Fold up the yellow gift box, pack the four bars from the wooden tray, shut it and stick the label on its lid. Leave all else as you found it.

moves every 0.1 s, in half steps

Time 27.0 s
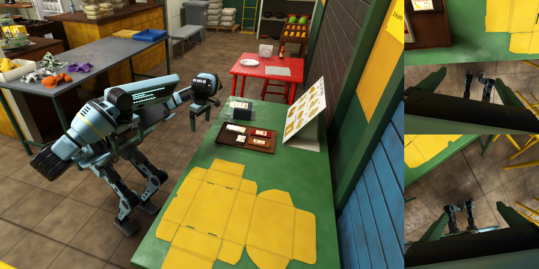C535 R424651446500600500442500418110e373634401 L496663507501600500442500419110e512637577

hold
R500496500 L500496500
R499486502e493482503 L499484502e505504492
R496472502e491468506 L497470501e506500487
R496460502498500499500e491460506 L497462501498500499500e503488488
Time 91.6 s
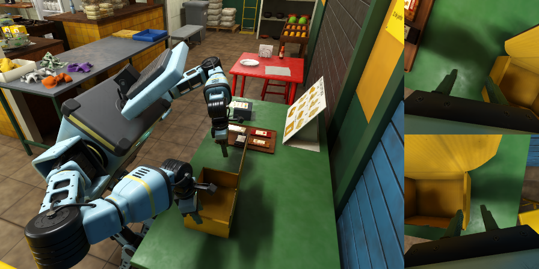C535 R497668377531595509503509400040e429607316 L527668465523597497489500401063e510602539

R489486454512448498500 L573500602500506502500e471558599
R489486456512448498500 L575504604500512500500e462546589
R487484456512446498500 L577504602500512498500e460534573
R485484454514446498500 L577502602502512498500e462530561
R485486454514448500500 L575502602502512500500e465530551
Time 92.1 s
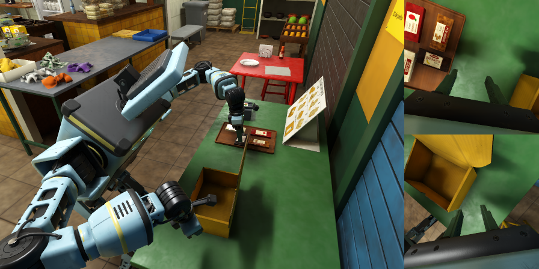C535 R493663364523591535550520416040e413616309 L547668493522597495478500402063e499614562

R485486456512450500500 L575502602500512500500e469524541
R487486460510454498500 L575508600500512498500e475518531
R493492476506472498500 L571526590500510498500
R498498492 L562548574502508498500
L541562547
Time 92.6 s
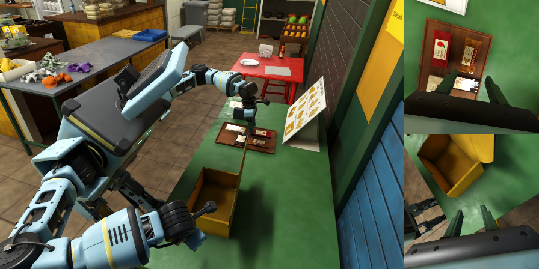C535 R491660357513588545571524433040e410618308 L565676518521597493470500405063e494620570

L520562517
L506538502500502500500
hold
L500500498
L500500498
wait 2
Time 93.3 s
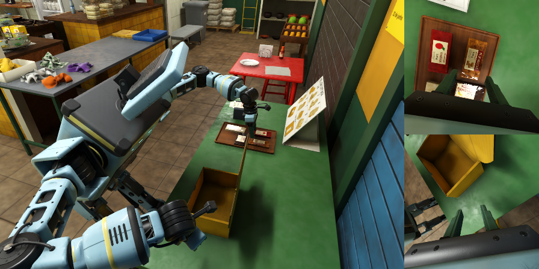C535 R491660357513588545571523433040e410618308 L567682518521597493469500405063e495623569

hold
L498500498
hold
hold
hold
L520516493500500500507
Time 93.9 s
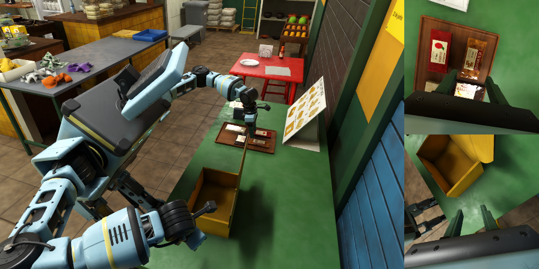C535 R491660357513588545571523433040e410618308 L567683518521597493469500405063e495623569

L540532485500502500500
L540542485500504500500e529498467
L530542489e523504475
L516538496e514510486
L504536500
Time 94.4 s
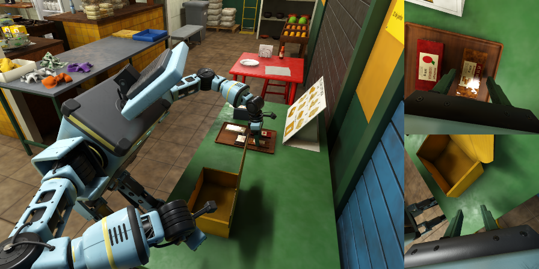C535 R491660357513588545571523433040e410618308 L575694515521597493467500406070e501624562

L500520500
L500506498
hold
L500500500
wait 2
L500500502
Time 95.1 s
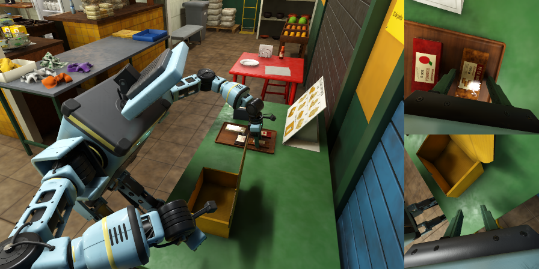C535 R491660357513588545571524433040e410618308 L575695515521597493467500406070e502625562

hold
hold
hold
L500500500500500500479
hold
hold
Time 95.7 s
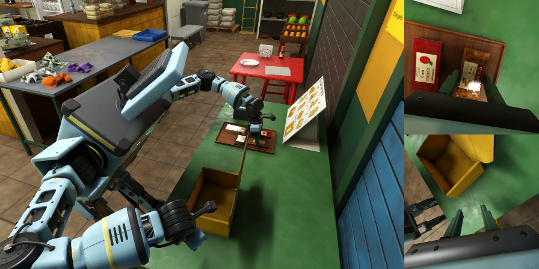C535 R491660357513588545571524433040e410618308 L575695516521597493467500406054e501625562

hold
L500480500
L500444500500500500494
L498410498
L496388496e492464502
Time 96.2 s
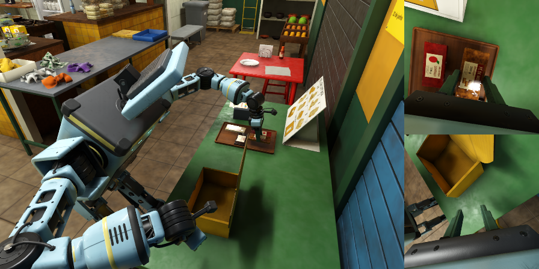C535 R491660357513588545571524433040e410618308 L575684515521597493467500406054e500622563

L479396477500498500500e492460500
L451428447500492500500
L428460426500488500500
L418484414500488500500
L415498410500488502500e511484482
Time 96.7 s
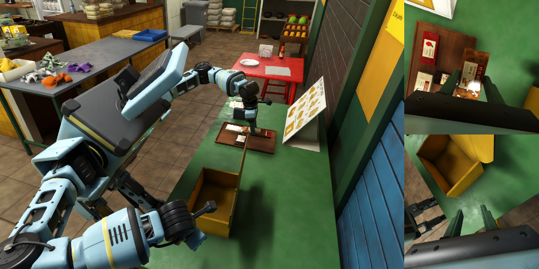C535 R491660357513588545571523433040e410618308 L560667500523597494474500403054e499615563

L415502410500488502500e517478472
L413502410500488502500e521474463
L414500412500488502500e525474455
L414500412500488502500e528474445
L415500410500488500500e532474431
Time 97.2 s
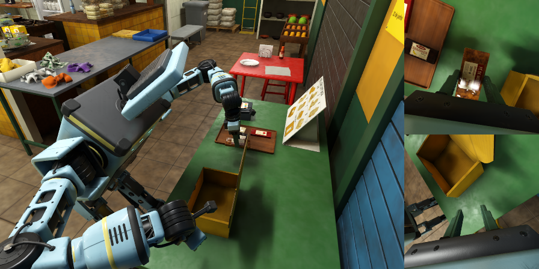C535 R491660357513588545571524433040e410618308 L537667476523597497486501401054e506608551

L419500406500488500500e532468419
L427502400e531470405
L439502394e527472391
L451502385498504502500e523480383
L463500383498508500500e515488382
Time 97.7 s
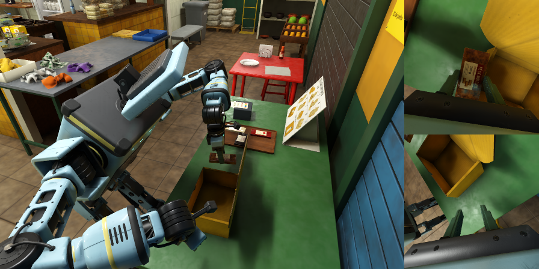C535 R491660357513588545571523433040e410618308 L519668447523597498490501401054e514601523

L469502381498512500500e507494382
L471502379498514500500
L473502377500514500500
L475508383500512500500
L475520391498512498500e479518395
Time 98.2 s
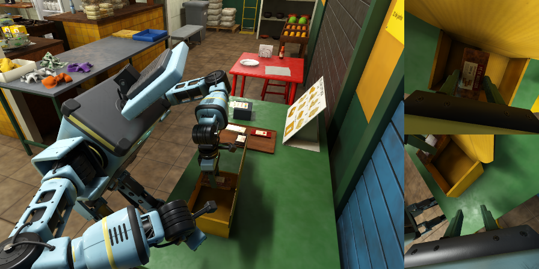C535 R491660357513588545571523433040e410618308 L511669414522598496478501402054e514602490

L482544416498510498500e484526422
L493574458e497540456
L502590490e505546478
L504588502e508542490
L502574502
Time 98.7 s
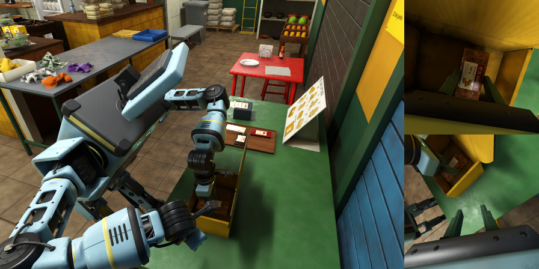C535 R492660357513588545571523433040e410619308 L509688402522597494474500403054e512613477

L500554500
L500534502500502500500
L500514502
hold
hold
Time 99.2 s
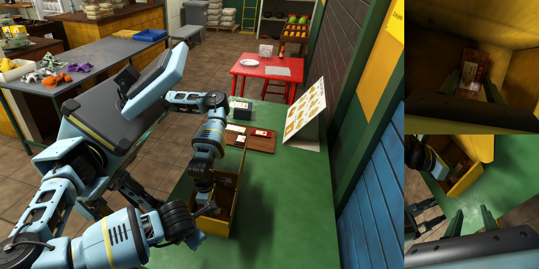C535 R491660357513588545571523433040e410618308 L509696402522597494474500404054e513617476

L500502502500500500510
hold
hold
hold
L500494500
L502464500
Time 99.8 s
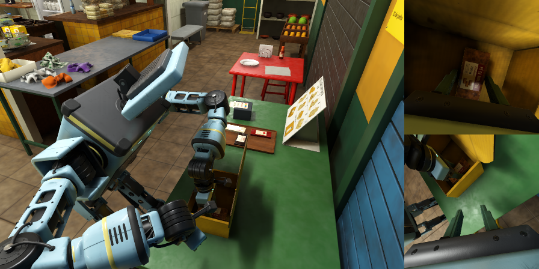C535 R491660357513588545571524433040e410618308 L509696402522597494474500404064e513617476

L502426500
L500396500e490440514
L502388510500498500500
L509412546502494500500
L520448587502490500500
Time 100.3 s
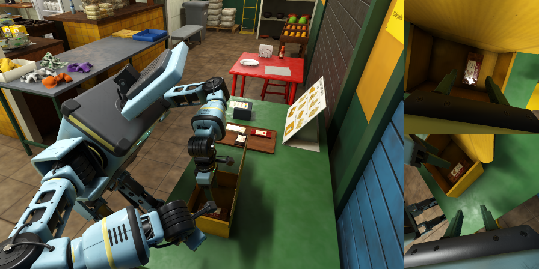C535 R491660357513588545571524433040e410618308 L510671406523597495475500403064e512604483

L527476613500488502500e519476610
L529492623500488502500e515486618
L529500623500486500500e507494618
L529502623500486500500e499502620
L531500623502482500500e491504620
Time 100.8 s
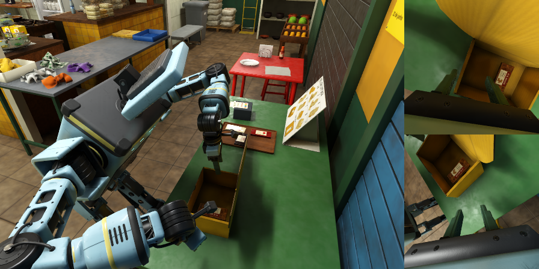C535 R491660357513588545571524433040e410619308 L517668439523597496487499401064e515601516

L533500625502476500500e483510617
L539500619502464500500e479516607
L543502615502452500500e475516595
L545504603500446500500e472512577
L545502593500442500500e476518563
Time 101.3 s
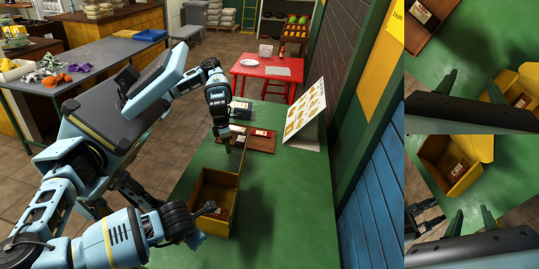C535 R491660357513588545571524433040e410618308 L528668471522597505524499403064e508604544

L544502585502442500500e484534554
L544502583502442500500
L542504583500442500500
L542504585500444500500
L542502585502444500500
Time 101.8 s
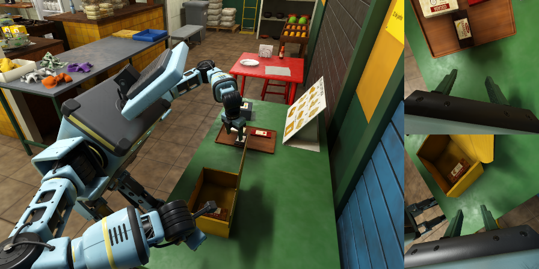C535 R491660357513588545571523433040e410618308 L539669495516597516572500430064e502612558

L540506583502444500500
L538526579500446500500e483516526
L536548573500452500500
L525560549500470498500
L511560522500490498500
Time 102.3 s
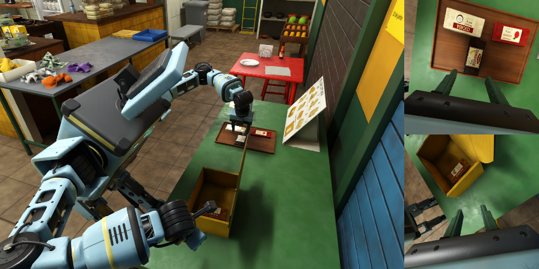C535 R491660357513588545571523433040e410618308 L548678515507598521595500469064e499618564

L502536508
L500510500502500500500
hold
L500500498500500500500
L502504504500500500506
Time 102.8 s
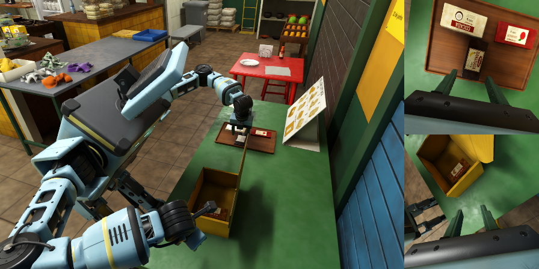C535 R491660357513588545571524433040e410618308 L549683516507597522595500470064e499619564

L509516520500502500500
L515530534498504500500
L513538534
L511542526500502500500
L506538512e500504500
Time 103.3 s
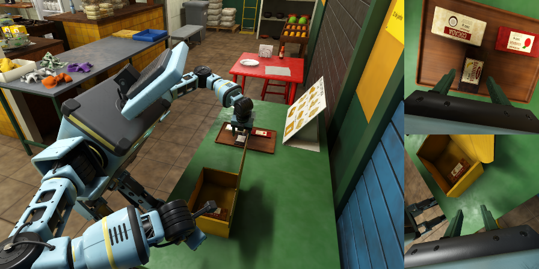C535 R491660357513588545571523433040e410618308 L552691522507598521595500468070e497623567

L502534504
L500518500
hold
hold
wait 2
L500500500500500500479
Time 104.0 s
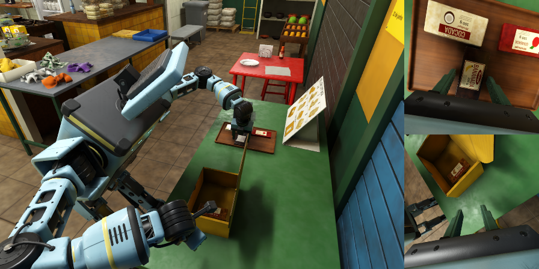C535 R491660357513588545571523433040e410618308 L552695523507597521595500468070e498623566

hold
hold
hold
hold
L500500500500500500494
L500480500
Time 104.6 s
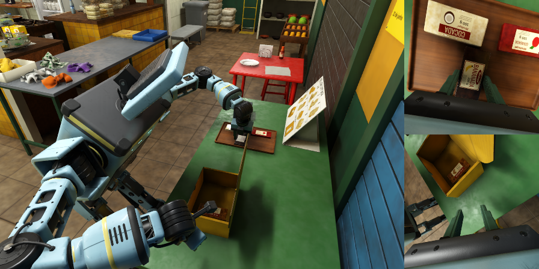C535 R491660357513588545571524433040e410618308 L552695523507597521595500468054e498623566

L500442500
L498406496500502500500
L496382492500506500500e490462502
L485396468500518500500
L468430433500538500500
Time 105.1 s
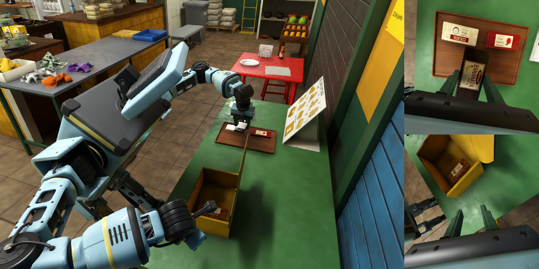C535 R491660357513588545571523433040e410618308 L549670518510598520591499458054e495616567

L455466407502554500500
R500500500 L451488399502558500500
L451498397500558500500e527482461
L451502399498560502500e527478457
L449500397498560502500e529476451
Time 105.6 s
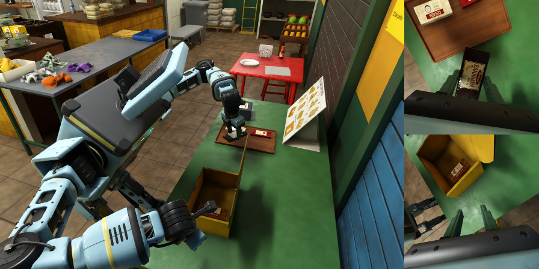C535 R491660357513588545571523433040e410618308 L536667490519597512554500416054e502611558

L449500397498558500500e530478443
L449500395500558500500e532480435
L449500393500560500500e532482429
L451500387500556500500e534484415
L455500381498548500500e531486401
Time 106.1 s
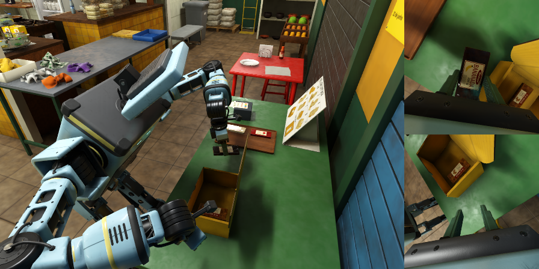C535 R491660357513588545571523433040e410618308 L523667460523597501502501400054e511605538

L461502375498540502500e527488389
L466504373500532500500e521490381
L471506375500524500500e513496380
L475514377498520500500e505504384
L481538404498516500500
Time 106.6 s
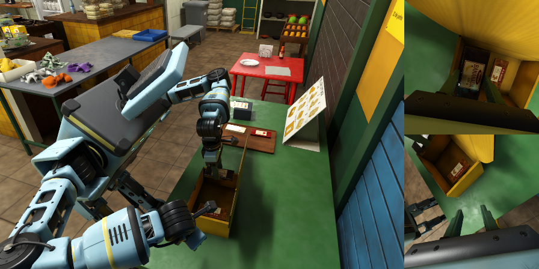C535 R491660357513588545571523433040e410618308 L515670426522597495476500403054e516604506

L491572448
L500594482498502500500
L502596498
L502580502e508542490
L500558500500500498500e504524492
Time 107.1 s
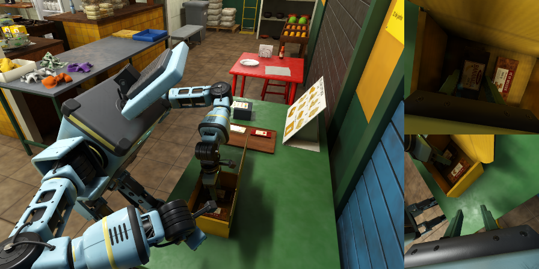C535 R491660357513588545571523433040e410618308 L514692421521598494474500404054e519616496

L500534500
L500514502
hold
hold
L500500500
L500500500500500500510
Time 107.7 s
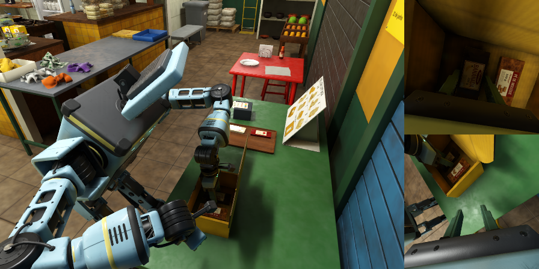C535 R491660357513588545571523433040e410618308 L514696421522597494474500404054e519618495

hold
hold
hold
L500480500
L500446500
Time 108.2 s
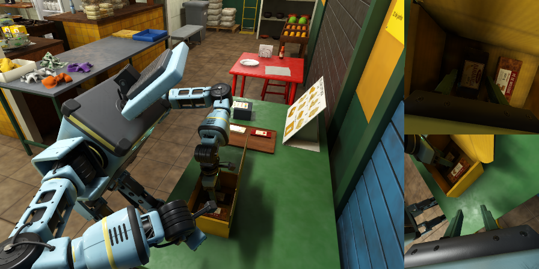C535 R491660357513588545571524433040e410618308 L514693421522597494474500404064e519618496

L500412500
L500390502e486436516
L505396526500496500500
L514428568500488500500
L521462601500484502500
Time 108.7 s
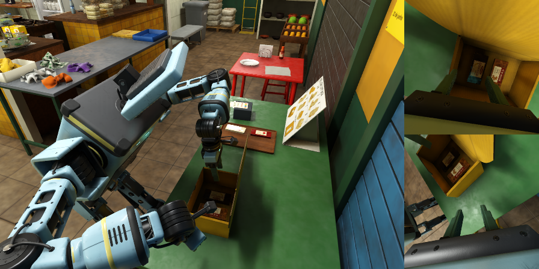C535 R491660357513588545571524433040e410618308 L516669431523597495479500402064e517604506

L525484617500482502500e493496614
L525498621502482500500e487504618
L525500623502486500500e477510621
L523502623e467518623
L523502623e456522627
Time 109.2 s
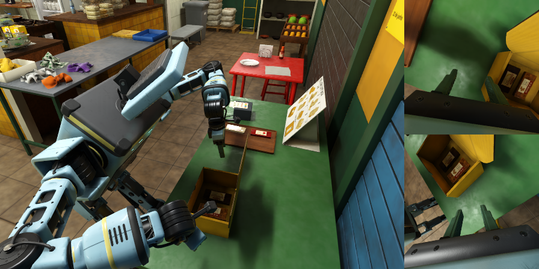C535 R491660357513588545571524433040e410618308 L522668465523597497490500400064e511606540

L523502621500504500500
L523502619500508500500
L525502619502510500500
L525502621502510500500
L523502621500510500500
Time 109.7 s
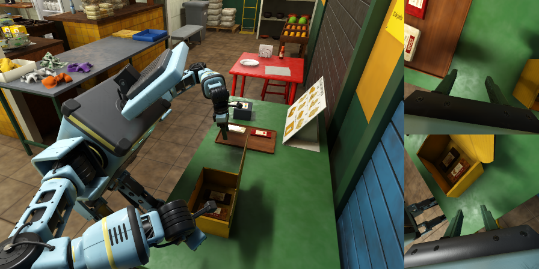C535 R491660357513588545571524433040e410618308 L528669499522597495482500402064e492618571

L523502623500510500500
L523502621502510500500
L525502621502512500500
L525502621500512498500
L523502621500510498500
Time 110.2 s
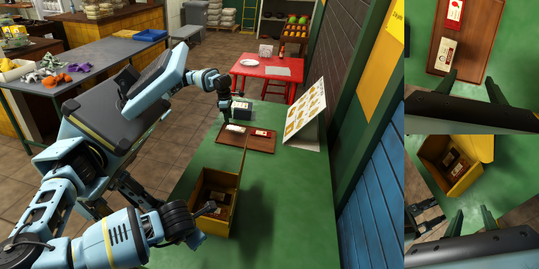C535 R491660357513588545571524433040e410618308 L534669533522597493472499404064e469631586

L523516615502510500500
L525538601502510500500
L522556573e472518507
L513562534e486516502
L508550508
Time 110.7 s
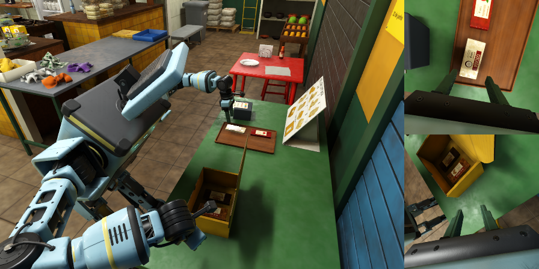C535 R491660357513588545571523433040e410619308 L539682552521597492467499406064e459637590

L504522500
hold
hold
L500500498500502500500
hold
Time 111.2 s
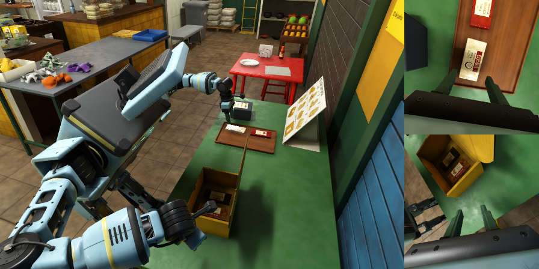C535 R491660357513588545571523433040e410619308 L539683552521597492466500406064e459637590

L500500500
L510508496500500500503
L530522489500502500500
L538534487500504500500
L532540489500504500500
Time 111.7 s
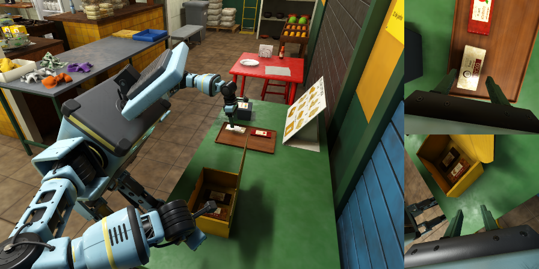C535 R491660357513588545571524433040e410619308 L545689550521597492464500407067e464635588

L518540492
L508536496500502498500
L502526500
L500512500
L500502500
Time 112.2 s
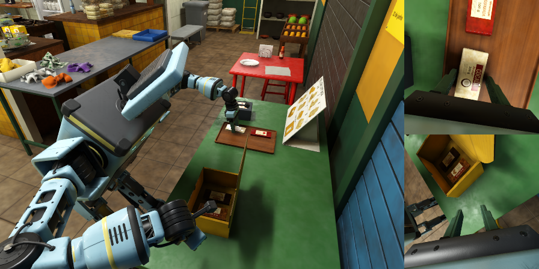C535 R491660357513588545571523433040e410619308 L547695549521597491463500407067e466634587

hold
hold
L500500500500500500482
hold
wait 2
L500480500
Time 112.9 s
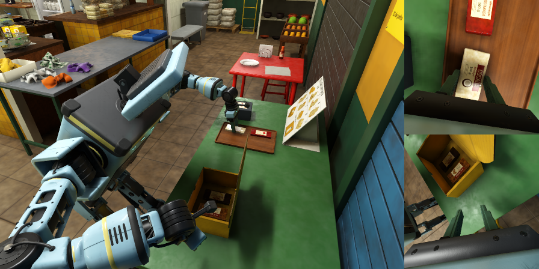C535 R491660357513588545571523433040e410619308 L547695549521597491463500407054e466634587

L500444502500500500494
L500410500
L500388496
L491396470500496502500
L480426431500492502500
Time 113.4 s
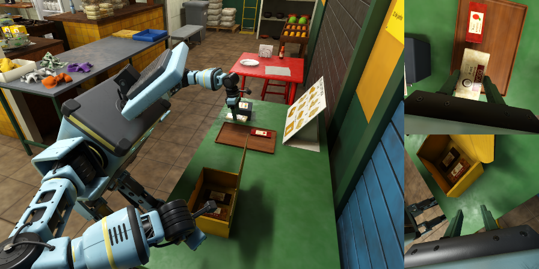C535 R491660357513588545571523433040e410619308 L546673547521597491464500407054e467632587

L471460401502490500500
L467484387500490500500
L465498383500490500500e547474473
L465502383500488502500e555466464
L465500381498488502500e565462456
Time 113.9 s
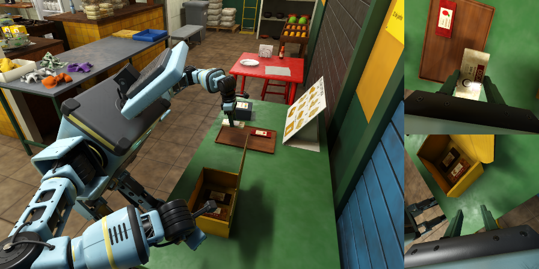C535 R491660357513588545571523433040e410618308 L538667517522597495474501403054e480625580

L465500381498488500500e569460446
L465500383498488500500
L465500383500488500500
L465500383500488500500
L465500383498488500500e567458398
